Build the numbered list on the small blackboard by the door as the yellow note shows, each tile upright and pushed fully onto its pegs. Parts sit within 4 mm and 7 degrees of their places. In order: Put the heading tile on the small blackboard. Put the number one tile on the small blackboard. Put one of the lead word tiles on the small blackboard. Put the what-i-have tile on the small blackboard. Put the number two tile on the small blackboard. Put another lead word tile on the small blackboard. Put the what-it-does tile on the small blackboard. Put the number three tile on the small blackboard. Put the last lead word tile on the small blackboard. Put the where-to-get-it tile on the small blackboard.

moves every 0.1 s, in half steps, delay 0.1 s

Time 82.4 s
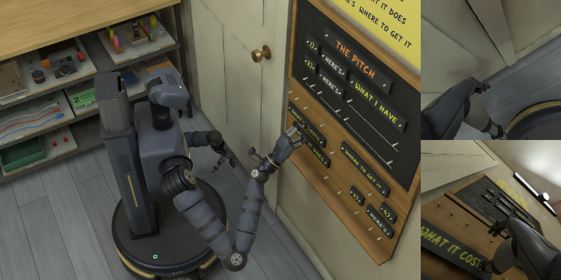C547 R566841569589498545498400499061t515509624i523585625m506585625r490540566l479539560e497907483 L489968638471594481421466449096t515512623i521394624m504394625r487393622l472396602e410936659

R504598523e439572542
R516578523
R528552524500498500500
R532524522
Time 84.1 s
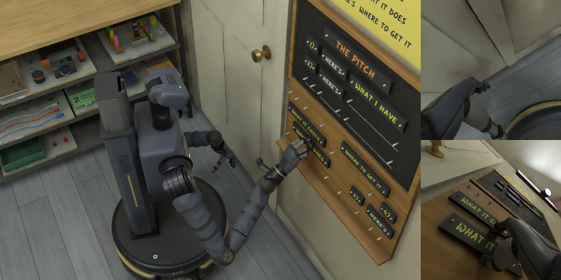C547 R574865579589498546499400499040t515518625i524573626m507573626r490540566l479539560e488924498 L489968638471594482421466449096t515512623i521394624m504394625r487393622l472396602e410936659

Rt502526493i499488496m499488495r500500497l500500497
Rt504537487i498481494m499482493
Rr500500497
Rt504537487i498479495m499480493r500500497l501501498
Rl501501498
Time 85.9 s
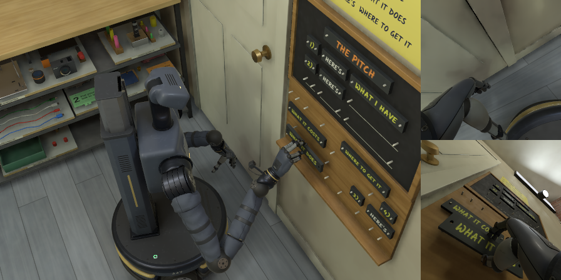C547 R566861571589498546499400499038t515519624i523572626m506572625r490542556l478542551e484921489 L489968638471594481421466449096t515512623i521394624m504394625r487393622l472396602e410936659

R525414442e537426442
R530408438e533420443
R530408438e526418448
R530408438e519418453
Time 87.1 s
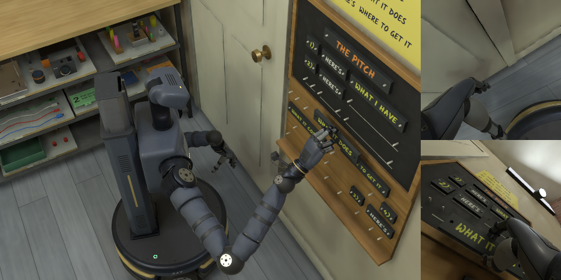C547 R584804533589498546499400499038t515519624i524572625m506572625r490543556l478542551e496875464 L489968638471594482421466449096t515512623i521394624m504394625r487393622l472396602e410936659

R531410441
R533412443
R535424456
R534440468
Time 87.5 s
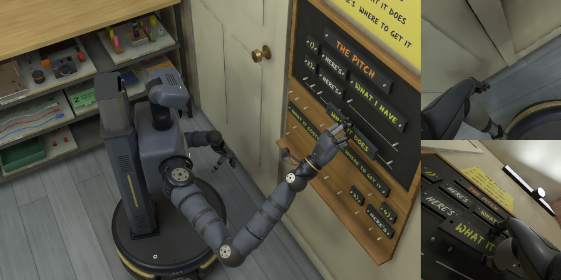C547 R592783519589498546499400499038t515519624i524572625m507572625r490543556l478542551e498856463 L489968638471594482421466449096t515512623i521394624m504394625r487393622l472396602e410936659

R533464488
R526482501
R515494505
hold
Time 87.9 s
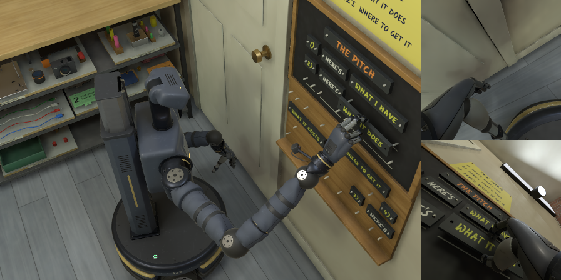C547 R598776517589498546499400499038t515519624i524572625m507572625r490543556l478542551e501851466 L489968638471594482421466449096t515512623i521394624m504394625r487393622l472396602e410936659

hold
hold
R504500501
R508498501
R509498504
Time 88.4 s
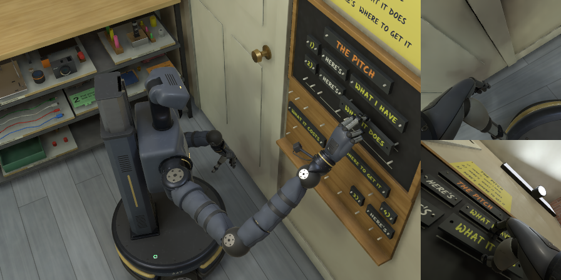C547 R599776517589498546499400499038t515519624i524572625m507572625r490543556l478542551e502850467 L489968638471594482421466449096t515512623i521394624m504394625r487393622l472396602e410936659

R507500505500498500500
R505500505
R506500503
R504498503
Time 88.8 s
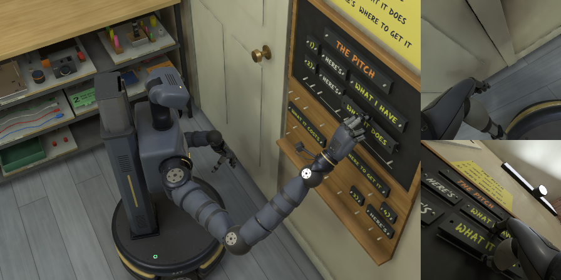C547 R600776518589498546499400499038t515519624i524572625m507572625r490543556l478542551e503850467 L489968638471594482421466449096t515512623i521394624m504394625r487393622l472396602e410936659

R502498500
hold
hold
R504500503
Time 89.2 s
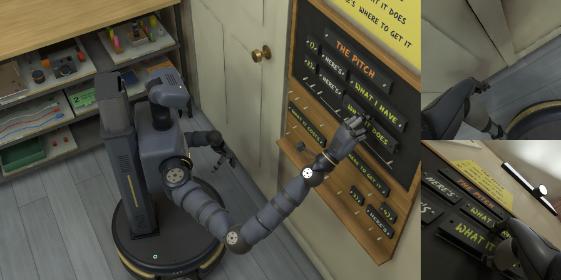C547 R601776518589498546499400499038t515519624i524572625m507572625r490543556l478542551e504850468 L489968638471594482421466449096t515512623i521394624m504394625r487393622l472396602e410936659

R509500506
R513500508
R513500508
R509498506
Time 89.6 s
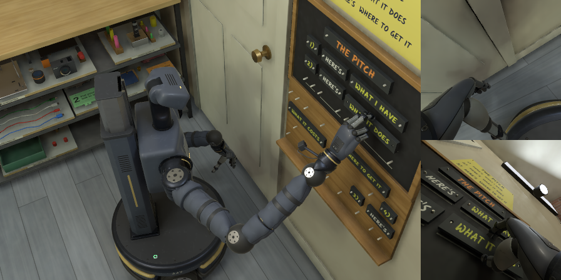C547 R603776519589498546499400499038t515519624i524572625m507572625r490543556l478542551e505850469 L489968638471594482421466449096t515512623i521394624m504394625r487393622l472396602e410936659

R508498503
hold
hold
Rt502523494i499488497m500489497
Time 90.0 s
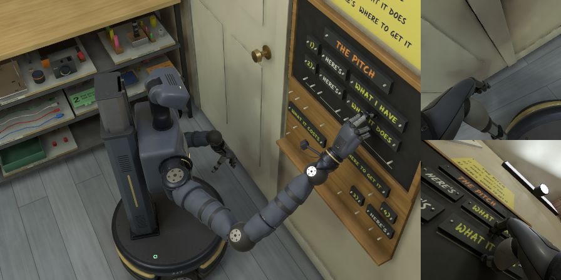C547 R604776519589498546499400499038t515519624i524572625m507572625r490543556l478542551e506850470 L489968638471594482421466449096t515512623i521394624m504394625r487393622l472396602e410936659

R500502500t500508499i500496499m500496499
Rt500499500i500501500m500501500
R498500500t500498500i500502500m500502500
R498500500t500497500i500503500m500503500
R496500499t500497500i500504500m500504500
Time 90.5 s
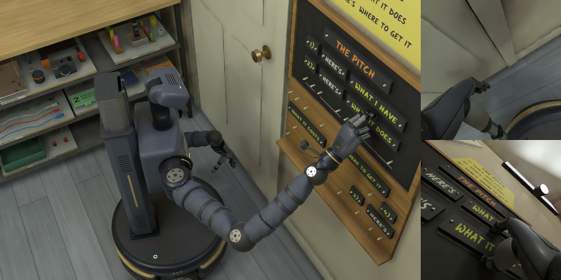C547 R604776519589498546499400499043t515516624i524574625m507574625r490543556l478542551e506850470 L489968638471594481421466449096t515512623i521394624m504394625r487393622l472396602e410936659

Rt500490500i500511500m500511500r500499502l501498502
Rt500492500r500498506l500499503
Rt500495500r500499504l500499504
Rr500499503l500499503
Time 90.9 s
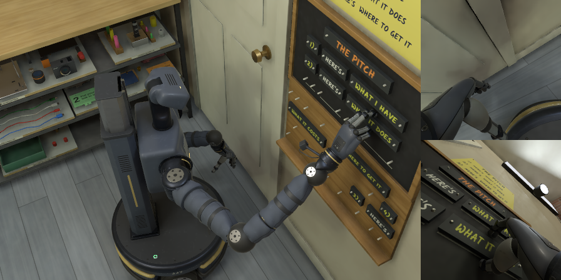C547 R603776519589498546499400499061t515508624i524584625m507584625r490541560l478541553e506850470 L489968638471594481421466449096t515512623i521394624m504394625r487393622l472396602e410936659

Rm499500500r500500502l501497504
R494500497l501498503
R489500494t500501500r500500502l501500504
R479498490r500500502l500500502
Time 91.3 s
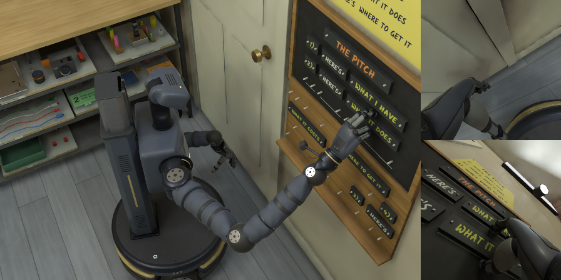C547 R603776519589498546499400499062t515508624i524585625m506585625r490541562l479538558e506850469 L489968638471594481421466449096t515512623i521394624m504394625r487393622l472396602e410936659

R474502487r500500502l500500501
R468514484r500500502l500500501
R469532480
R476556485
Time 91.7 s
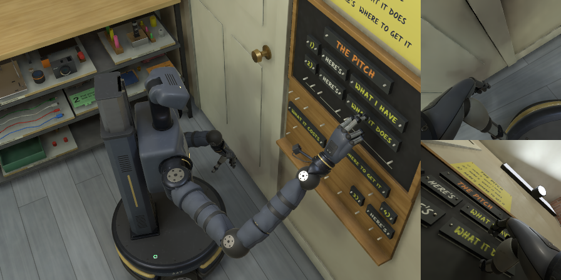C547 R597778516589498546499400499061t515509624i524585625m506585625r490541565l478539560e501852466 L489968638471594481421466449096t515512623i521394624m504394625r487393622l472396602e410936659

R485576491r500499501
R495588495
R499590496
R503596496
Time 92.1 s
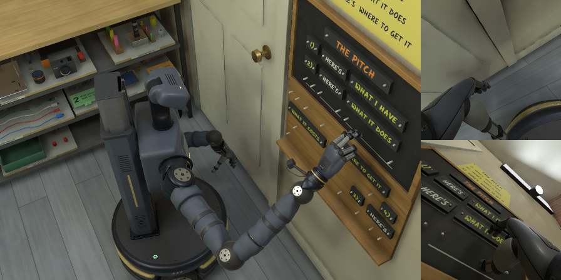C547 R594794514589498546499400499061t515509624i524585625m506585625r490540566l478539560e497866463 L489968638471594481421466449096t515512623i521394624m504394625r487393622l472396602e410936659

R505604495
R505610495
R503612494500502500500
R503612496e479596537
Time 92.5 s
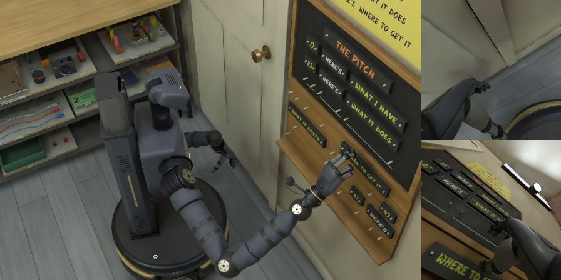C547 R594816513589498546499400499061t515509624i524585625m506585625r490540566l479539560e494886466 L489968638471594481421466449096t515512623i521394624m504394625r487393622l472396602e410936659

R505612497e478592543
R505614497e475584546
R505612497e473578548
R505610497e474570550
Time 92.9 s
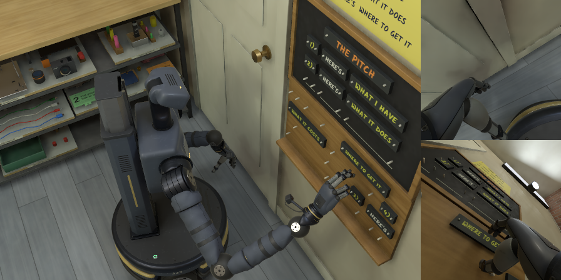C547 R595840512589498545499400499061t515509624i524585625m506585625r490540566l479539560e489905475 L489968638471594481421466449096t515512623i521394624m504394625r487393622l472396602e410936659

R510606500e480560551
R517594505498500500500e491544549
R526570511e506528542
R534542516
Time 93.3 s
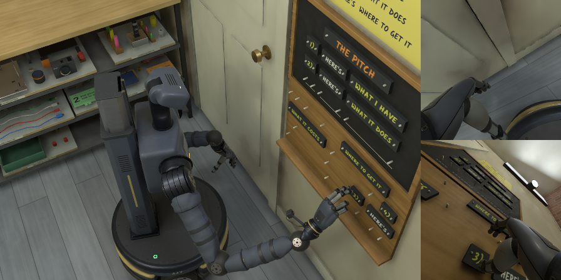C547 R598863512589498545498400499061t515509624i524585625m506585625r490540566l479539560e485919488 L489968638471594482421466449096t515512623i521394624m504394625r487393622l472396602e410936659

R534518516
R530504516
R522500512
R515500507
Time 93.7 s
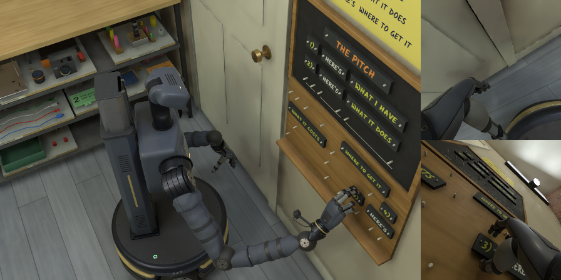C547 R604865516589498545498400500061t515509624i524585625m506585625r490540566l479539560e490919491 L489968638471594482421466449096t515512623i521394624m504394625r487393622l472396602e410936659

hold
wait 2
Rt500506500i500493500m500493500
Rt500512500i500488500m500488500
Ri500488500m500488500
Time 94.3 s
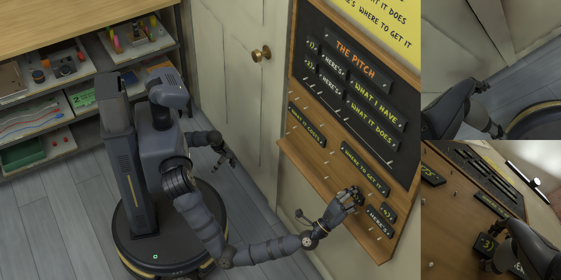C547 R606865516589498545498400500059t515509624i524584625m506584625r490540566l479539560e491919492 L489968638471594482421466449096t515512623i521394624m504394625r487393622l472396602e410936659

Rt500511500i500489500m500489500
Rt500504500i499498500m500498500
Rt502515497i499492498m500492497r500501498l500500498
Rt503530491i498486496m500486494r500500497l501500497
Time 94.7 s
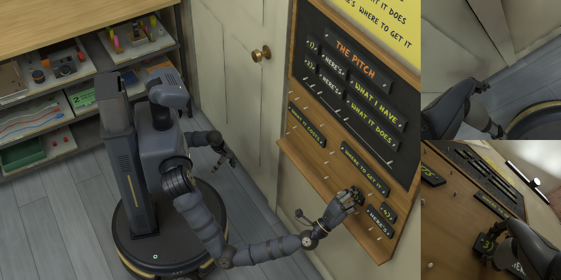C547 R605865516589498545498400500041t515518625i524574626m506574626r490540566l479539560e491919492 L489968638471594481421466449096t515512623i521394624m504394625r487393622l472396602e410936659

Rt504536487i498481495m500482493
Rr500500497l501501497
Rt503537487i498479495m499480493r500500497
Rl501500498
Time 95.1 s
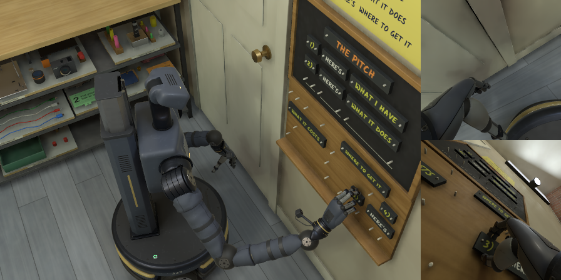C547 R606865516589498545498400500038t515521624i524573625m507573625r490540563l479539557e491919492 L489968638471594482421466449096t515512623i521394624m504394625r487393622l472396602e410936659

Rt503536488r500500497l500500498
Rt503534489i498481495m499482494l500500498
R498500500t503531491i498483496m499483495r500501497l500500498
R494498499t503529491i498484496m499484495l500501498
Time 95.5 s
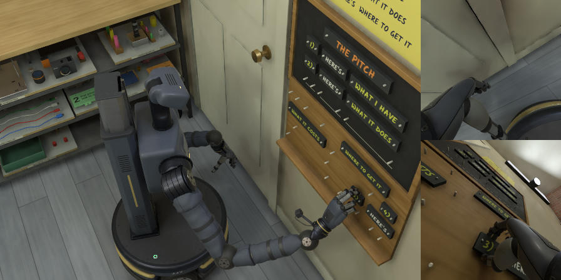C547 R606865516589498545498400500038t515520624i524573626m506573625r490540560l479540554e491919492 L489968638471594481421466449096t515512623i521394624m504394625r487393622l472396602e410936659

R489498494t502528492m500485495r500501498l500501498
R483498491t502527492i498485496
R478498488r500501499l500501499
R472498487
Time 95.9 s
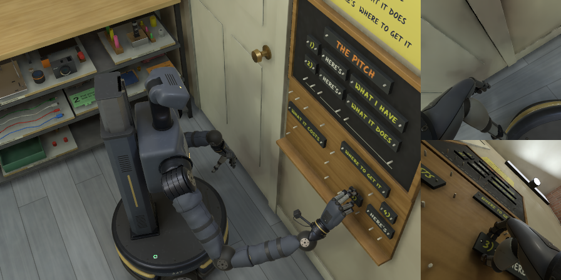C547 R603865515589498545498400500038t515520624i524573625m507573625r490541557l478541552e488920490 L489968638471594481421466449096t515512623i521394624m504394625r487393622l472396602e410936659

R467494490t503529492r499501499l500501499
R463484503t503530491i498485496m499485495r499501499
R461468523
R461450546
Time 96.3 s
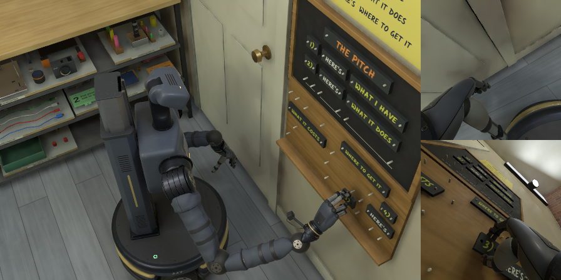C547 R597863513589498545498400500038t515519624i524572625m507573625r490542556l478542551e484920487 L489968638471594482421466449096t515512623i521394624m504394625r487393622l472396602e410936659

R460438564
R460432572t503531491i499484496m500484495r500501500
R462428574
R461426576
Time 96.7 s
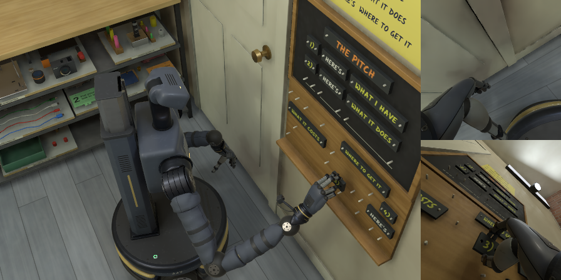C547 R587849528589499545499400500038t515519624i524572625m506572625r490543556l478542551e484917483 L489968638471594482421466449096t515512623i521394624m504394625r487393622l472396602e410936659

R459428578
R459428576
R461428576
R461428576t503530492i498485497m499485495e558446494
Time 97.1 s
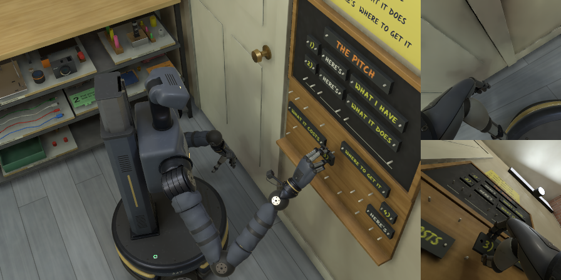C547 R580836542589498545498400499038t515519624i524572625m507572625r490543556l478542551e490911481 L489968638471594482421466449096t515512623i521394624m504394625r487393622l472396602e410936659

R461430576
R460428574
R461428576
R461428576t503529492i498486496
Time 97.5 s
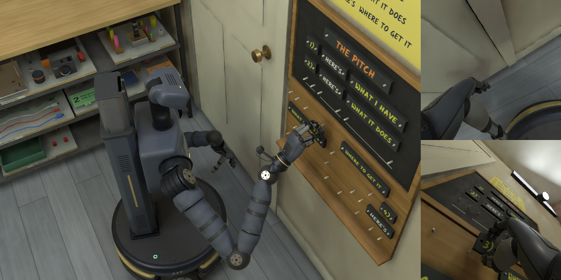C547 R571820558589498545498400499038t515519624i524572626m507572625r490543556l478542551e504900483 L489968638471594482421466449096t515512623i521394624m504394625r487393622l472396602e410936659

R461430576
R464430575t503528492m499486495e573438568
R470434572e564438571
R482444566t503530492e550448568
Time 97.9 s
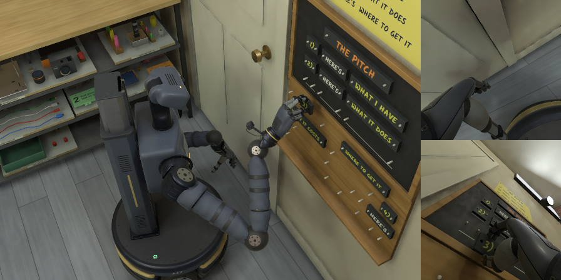C547 R564805575589498545498400499038t515519624i524572625m507572625r490543556l478542551e520888496 L489968638471594482421466449096t515512623i521394624m504394625r487393622l472396602e410936659

R496460552t503531491i498485497m499485495
R508476534
R513490519
hold
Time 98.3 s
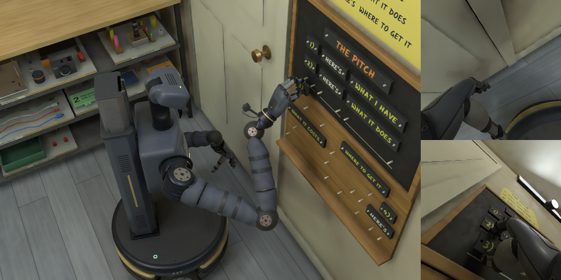C547 R562796586589499545498400500038t515519624i524572626m506572625r490543556l478542551e528879508 L489968638471594482421466449096t515512623i521394624m504394625r487393622l472396602e410936659

R502500502
Rt503529492i499485496m500486495
hold
hold
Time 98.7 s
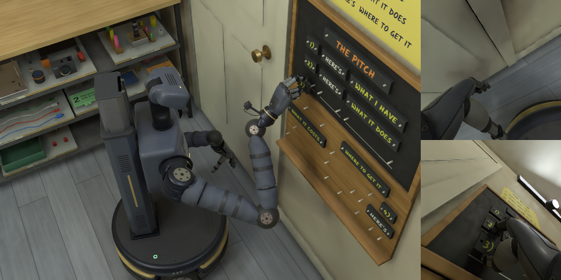C547 R563796587589498545498400500038t515519624i524572626m506572625r490543556l478542551e528879509 L489968638471594481421466449096t515512623i521394624m504394625r487393622l472396602e410936659

R504500501498498500500
R508502501
R508502501
R508500503
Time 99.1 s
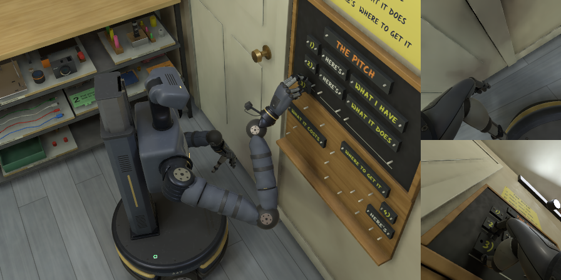C547 R564796587589499546498400500038t515519624i524572625m506572625r490543556l478542551e528879509 L489968638471594481421466449096t515512623i521394624m504394625r487393622l472396602e410936659

R507498505
R509500506
R509500506
R511500504
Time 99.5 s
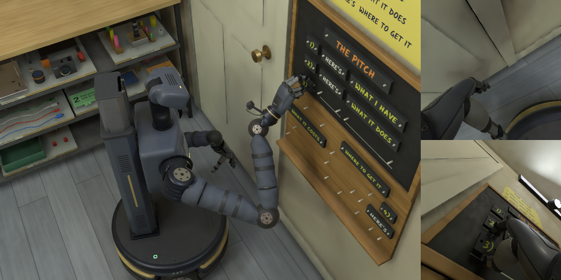C547 R566796588589499546498400500038t515519624i524572625m506572625r490543556l478542551e528879510 L489968638471594481421466449096t515512623i521394624m504394625r487393622l472396602e410936659

R511500504
R509500506
R509500506
R508500503
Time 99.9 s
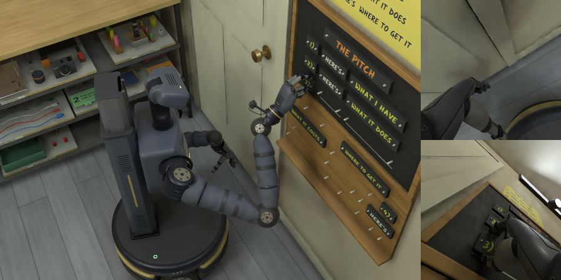C547 R568796589589499546498400500038t515519624i524572625m506572625r490543556l478542551e529880511 L489968638471594482421466449096t515512623i521394624m504394625r487393622l472396602e410936659

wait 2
Rt501518496i499491498m500491497
R502502500t500503500i500498500m500498500
R500502500t500499500i500501500m500501500
Rt500498500i500503500m500502500
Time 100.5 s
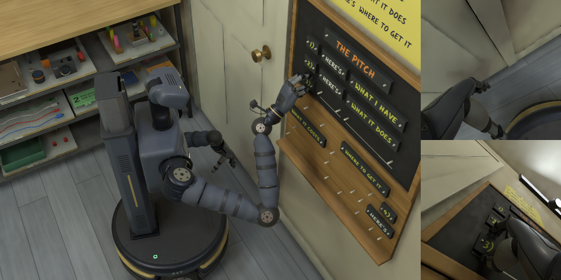C547 R568796590589498546498400500040t515518624i524573626m506573625r490543556l478542551e529880511 L489968638471594482421466449096t515512623i521394624m504394625r487393622l472396602e410936659

R498500500t500497500i500503500m500503500
Rt500494500i500506500m500506500r500499501l500499501
Rt500490500i500510500m500512500r500500503
Rt500493500m500509500r500498506l501498505
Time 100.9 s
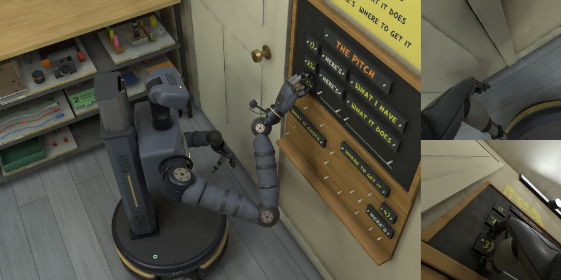C547 R568796590589499546498400500050t515513625i524578626m506578626r490543557l478541551e529880511 L489968638471594481421466449096t515512623i521394624m504394625r487393622l472396602e410936659

Rr500499504l501499504
Rr500497504l501499506
R498500498t500501500r500498504
R494500497t500501500l500499504
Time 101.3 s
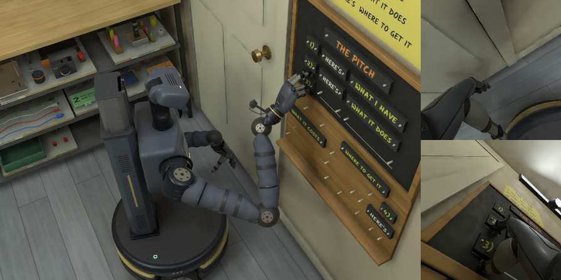C547 R568796589589499546498400500062t515508625i524585626m506585625r490540563l479539558e529880511 L489968638471594481421466449096t515512623i521394624m504394625r487393622l472396602e410936659

R489500494l500500502
R481500490r500501501
R474502485r500501501
R473508473e490502468
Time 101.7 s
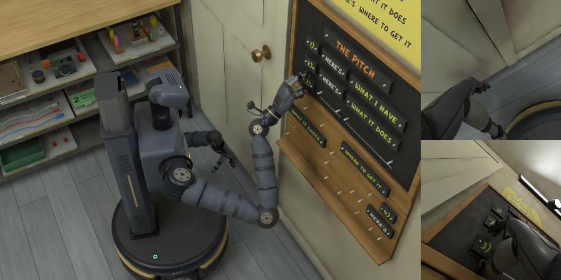C547 R565796588589499546498400500061t515509625i524585626m506585625r490540565l478539559e528880510 L489968638471594481421466449096t515512623i521394624m504394625r487393622l472396602e410936659

R479516459e481508452
R496528442e467524435
R513542429
R529552420
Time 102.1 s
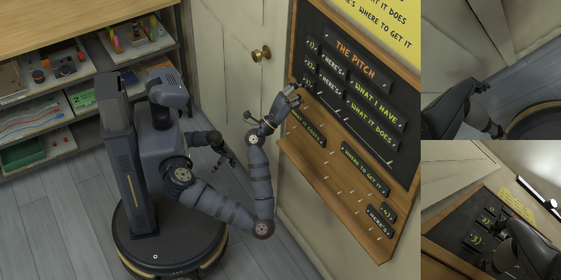C547 R562801578589498546498400500061t515509625i524585626m506585625r490540566l478539560e524882500 L489968638471594481421466449096t515512623i521394624m504394625r487393622l472396602e410936659

R538554417
R542556418
R541556420
R541556420e433538455
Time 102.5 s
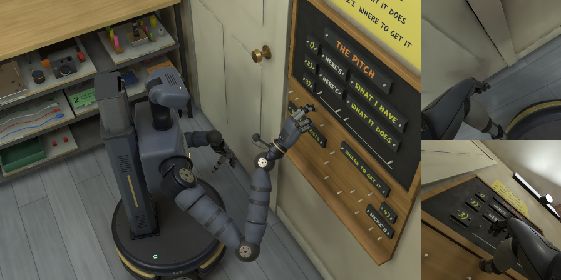C547 R570813560589499546498400500061t515509625i524585626m506585625r490540566l478539560e510892484 L489968638471594481421466449096t515512623i521394624m504394625r487393622l472396602e410936659

R542556418e437536466
R542556418e443538479
R541556420502500500500e449538489
R541556420
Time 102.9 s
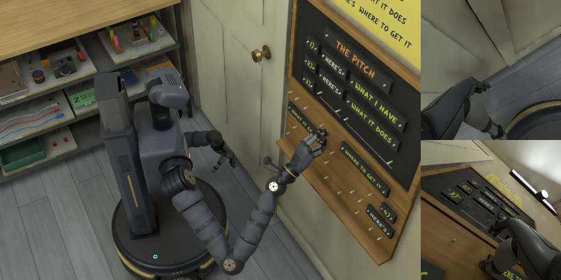C547 R580826541589498546498400500061t515509625i524585626m506585625r490540566l478539560e494903476 L489968638471594481421466449096t515512623i521394624m504394625r487393622l472396602e410936659

R544556419
R544556419
R542556418
R541554420
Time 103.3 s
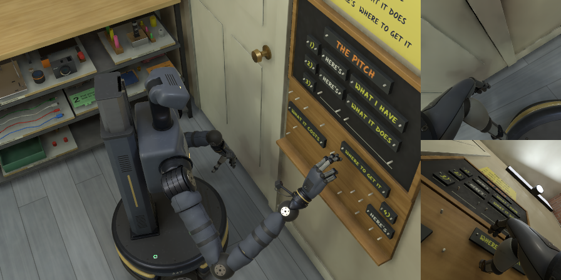C547 R589838523589498546498400500061t515509625i524585626m506585625r490540566l478539560e487909477 L489968638471594481421466449096t515512623i521394624m504394625r487393622l472396602e410936659

R541554420
R541556420500502500500
R542556418
R542556418
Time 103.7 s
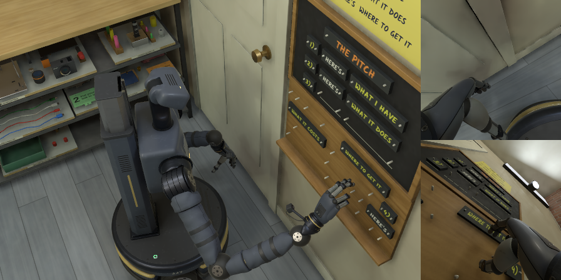C547 R597849508589498546498400500061t515509625i524585626m506585625r490540566l478539560e487910478 L489968638471594481421466449096t515512623i521394624m504394625r487393622l472396602e410936659

R541554420
R544552425
R549548434502502502500
R551538457
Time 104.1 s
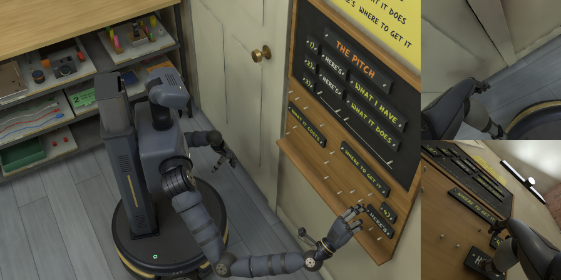C547 R606860491589498546498400500061t515509625i524585626m506585625r490540566l478539560e491909479 L489968638471594482421466449096t515512623i521394624m504394625r487393622l472396602e410936659

R548526481
R543512500
R535502511
R524498513
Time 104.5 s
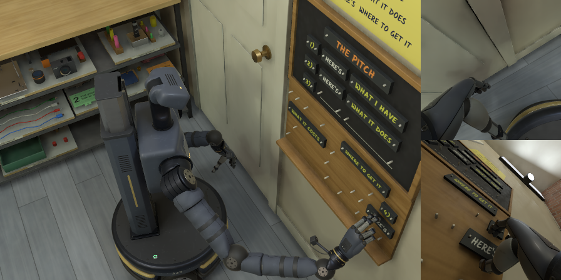C547 R616865488589498545499400499061t515509625i524585626m506585625r490540566l478539560e500904483 L489968638471594482421466449096t515512623i521394624m504394625r487393622l472396602e410936659

R517500509
hold
hold
R500498500
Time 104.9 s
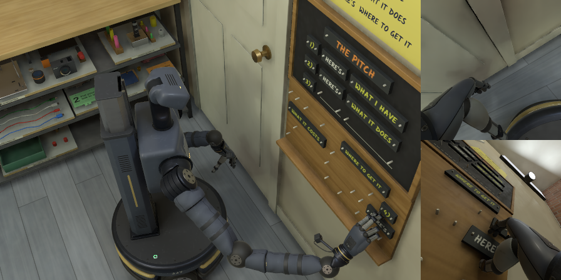C547 R619865489589499545499400499061t515509625i524585626m506585625r490540566l478539560e504902485 L489968638471594482421466449096t515512623i521394624m504394625r487393622l472396602e410936659

hold
Rt500504500i500496500m500496500
Rt500512500i500488500m500488500
Rm500488500
Rt500511500i499488500m500488500
